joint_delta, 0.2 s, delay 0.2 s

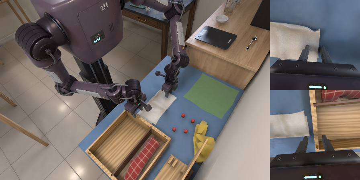R joints -15 0 -22 116 -26 -103 47, 325 -60 136, 0 0 -100, 0 -100 0, 44. L joints 36 49 -78 95 -57 -33 122, 348 209 13, 1 -3 -100, -1 100 -3, 34. Torso joints 865. Base. Camera 647 -332 901, -45 39 -80, 75 65 -10

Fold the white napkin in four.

R500499500501500499499500 L498496499497506502497487
